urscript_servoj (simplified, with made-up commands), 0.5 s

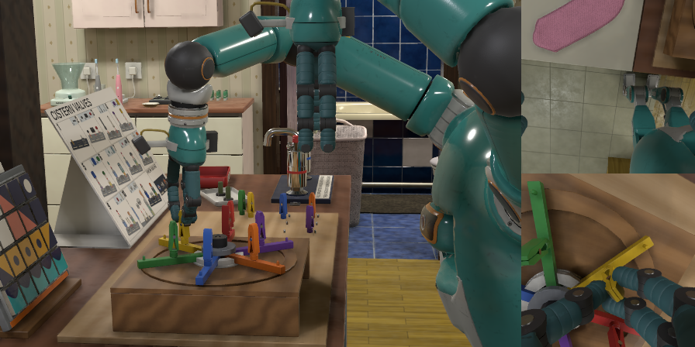R joints 143 39 -100 78 116 -85 130, 544 -22 140, 7 -9 -99, 39 -91 12, 0, tips 0 -8 144, 12 12 146, -12 2 145. L joints 169 94 -97 108 -48 116 -35, 345 296 324, 0 0 -100, 0 -100 0, 126, tips 0 75 145, 12 -74 147, -12 -74 147. Torso joints 392. Base. Camera 353 1223 466, 6 -98 -20, -100 -6 -2
right: servoj([2.4881, 0.6873, -1.7500, 1.3674, 2.0278, -1.4856, 2.2692])
right: rq_move(255)
right: set_thumb([0.000, -0.008, 0.144])
right: set_index([0.012, 0.012, 0.146])
right: set_middle([-0.012, 0.002, 0.145])
left: servoj([2.9469, 1.6398, -1.6952, 1.8854, -0.8391, 2.0244, -0.6139])
left: rq_move(0)
left: set_thumb([0.000, 0.075, 0.145])
left: set_index([0.012, -0.074, 0.147])
left: set_middle([-0.012, -0.074, 0.147])
set_torso([0.392])
set_base([0.000, 0.000, 0.0000])

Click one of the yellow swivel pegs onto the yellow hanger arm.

right: servoj([2.4804, 0.6862, -1.7507, 1.3722, 2.0214, -1.4780, 2.2731])
right: rq_move(250)
right: set_thumb([0.000, -0.011, 0.144])
right: set_index([0.012, 0.015, 0.146])
right: set_middle([-0.012, 0.005, 0.145])
left: servoj([2.9461, 1.6393, -1.6955, 1.8846, -0.8397, 2.0240, -0.6149])
set_base([0.000, 0.000, 0.0001])
